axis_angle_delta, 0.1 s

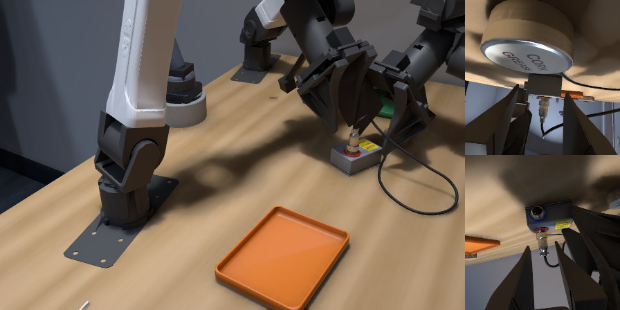R 307 -62 69, 62 -40 -67, 55 84 1, 35. L 359 -35 32, -50 -62 -60, 76 -65 5, 64. Camera 374 -735 409, -29 80 -52, 94 34 0

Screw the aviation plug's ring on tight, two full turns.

right position: -1.7 1.3 2.4; rotation: 0.87 0.44 0.20 0.5
left position: 0.0 0.0 0.1
